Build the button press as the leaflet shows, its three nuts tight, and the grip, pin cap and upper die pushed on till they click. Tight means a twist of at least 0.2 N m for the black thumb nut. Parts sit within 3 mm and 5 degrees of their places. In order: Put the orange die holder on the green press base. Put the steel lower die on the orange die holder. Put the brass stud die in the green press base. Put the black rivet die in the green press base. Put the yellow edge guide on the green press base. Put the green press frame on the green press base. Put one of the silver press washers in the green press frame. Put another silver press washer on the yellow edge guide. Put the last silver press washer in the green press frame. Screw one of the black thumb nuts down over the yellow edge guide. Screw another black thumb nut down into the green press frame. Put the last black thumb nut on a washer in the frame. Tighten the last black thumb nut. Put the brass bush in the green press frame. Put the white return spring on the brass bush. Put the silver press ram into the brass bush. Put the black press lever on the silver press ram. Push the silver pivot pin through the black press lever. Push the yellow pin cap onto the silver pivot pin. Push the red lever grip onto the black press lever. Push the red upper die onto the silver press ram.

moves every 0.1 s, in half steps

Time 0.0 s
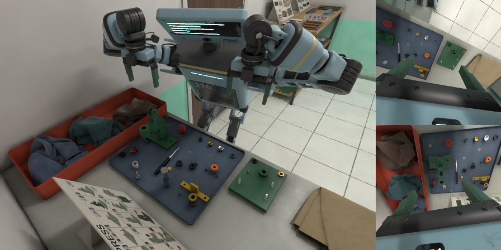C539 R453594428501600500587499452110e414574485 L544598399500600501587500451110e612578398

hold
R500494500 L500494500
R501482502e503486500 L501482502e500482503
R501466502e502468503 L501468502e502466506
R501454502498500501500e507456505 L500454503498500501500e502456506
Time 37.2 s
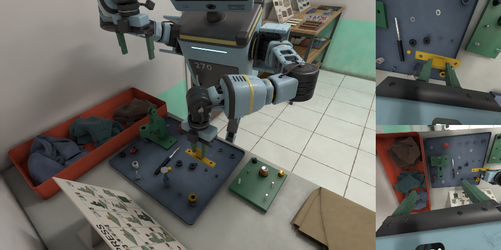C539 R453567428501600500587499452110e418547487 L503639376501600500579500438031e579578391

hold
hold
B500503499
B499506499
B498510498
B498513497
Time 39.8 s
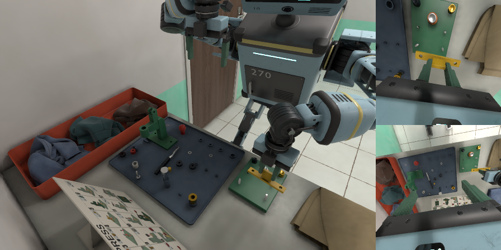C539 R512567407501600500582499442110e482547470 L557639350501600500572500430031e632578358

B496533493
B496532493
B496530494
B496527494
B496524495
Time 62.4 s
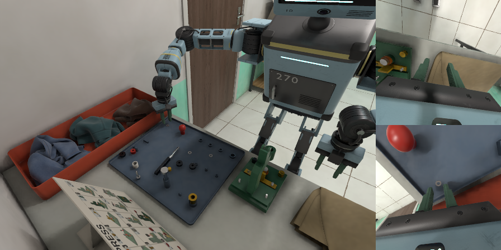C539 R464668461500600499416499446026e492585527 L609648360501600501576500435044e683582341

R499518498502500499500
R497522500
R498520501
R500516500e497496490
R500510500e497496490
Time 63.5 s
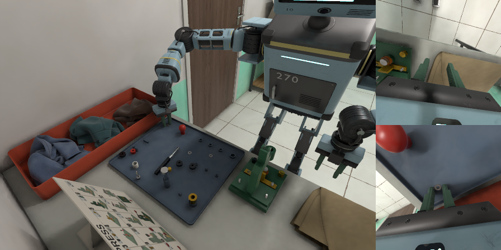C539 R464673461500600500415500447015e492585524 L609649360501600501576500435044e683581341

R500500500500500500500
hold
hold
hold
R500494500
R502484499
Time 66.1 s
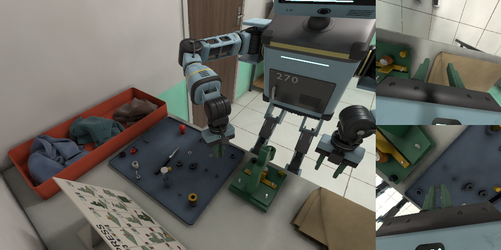C539 R525655386508600494408505462014e498580462 L609648360501600501576500435044e683581341

R563514422499506498500
R561516423497506500500e551512423
R552520433496504498500e547512437
R540522448
R523520468499502498500
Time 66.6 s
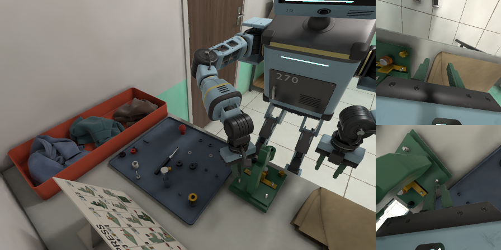C539 R539660368509599493406506466014e511584444 L609648360501600501576500435044e683582341

R510514487
R502508496
hold
hold
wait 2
R500502503499498498500
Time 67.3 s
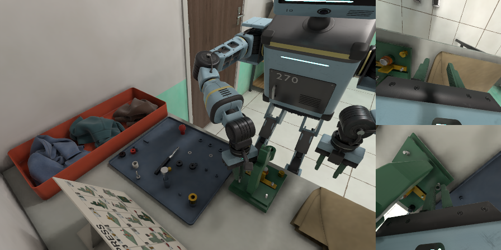C539 R540662367509599492406506466014e513586442 L609648360501600501576500435044e683582341

R501506504500498497500
R501508502
R500510500
R500512500
R500512500
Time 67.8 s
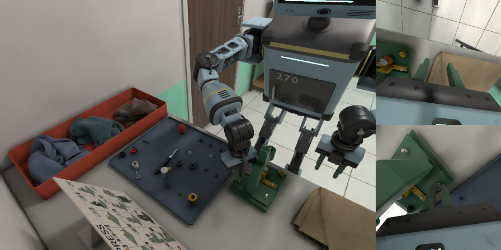C539 R540664368511599493406507465014e512588442 L609648360501600501576500435044e683582341

R500510500
R500510500
R500510500
R500508500
hold
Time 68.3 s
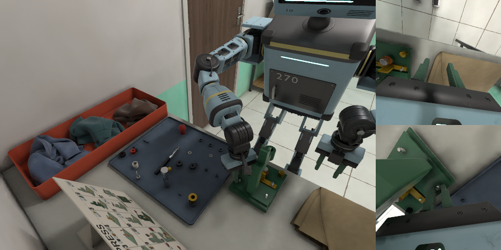C539 R540666368511599492406507465014e513589442 L609648360501600501576500435044e683582341

hold
R500504500500500500514
R500504500500500500509
hold
hold
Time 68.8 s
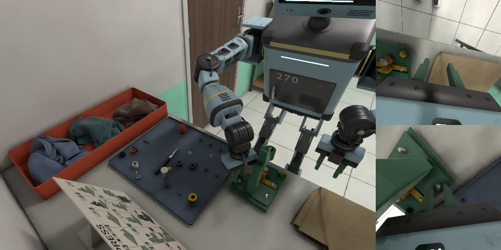C539 R540666368510599492406507465023e513589442 L609648360501600501576500435044e683582341

R497500500 L502500503
R497494500 L512500508
R498480501 L517500512
R498464507 L517500515
R492456519 L513500513
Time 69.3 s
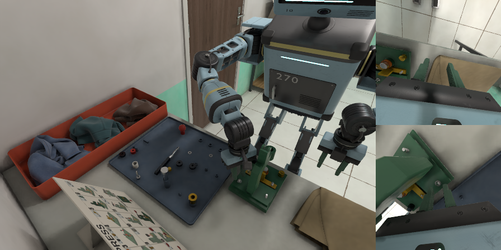C539 R540661369510599492406507465023e512586443 L612648363501600501576500435044e686582342

R485454535
R479452547
R477452557 L500500500
R479462550
R486476534
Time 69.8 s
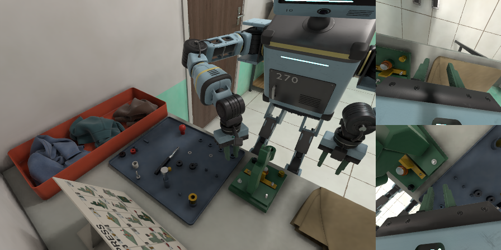C539 R534649382510599492406507465023e502578456 L613648363501600501576500435044e686582342

R494488518
hold
hold
hold
B500499500
B499496500
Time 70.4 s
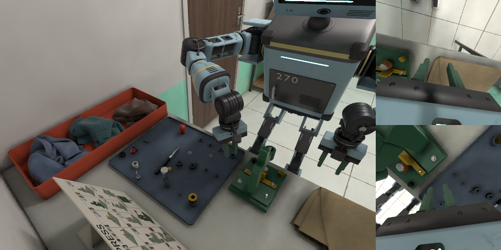C539 R533648383510599492406507465023e501577458 L613648363501600501576500435044e686582342

B498491500
B497486500
B496481500
B496477499
B495473499
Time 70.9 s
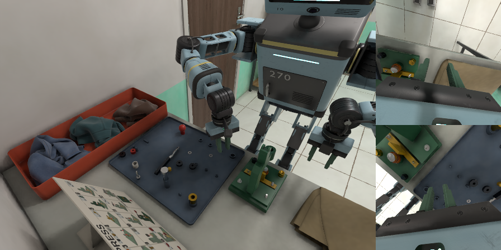C539 R526648391510599492406507466023e495577464 L606648371501600501576500435044e680582348

B494470500
B494468500
B493466499
B493465499
B493464499
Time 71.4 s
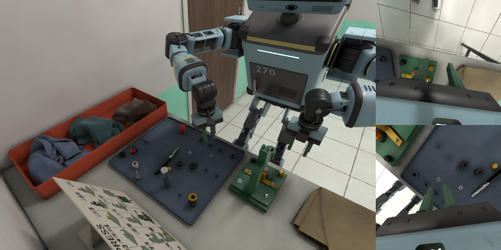C539 R514648405510599492406507466023e483577479 L593648385501600501576500435044e668582362

B493464500
B493464500
B493466499
B493468499
B494469500
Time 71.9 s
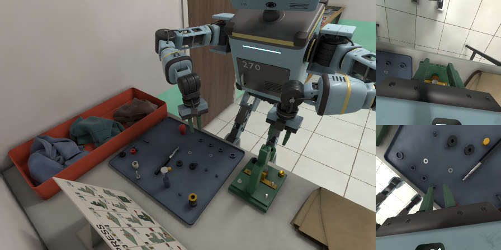C539 R501648420510599492406507466023e470577494 L580648400501600501576500435044e655582377

B494472500
B495476499
B496480499
B497484500
B498489500
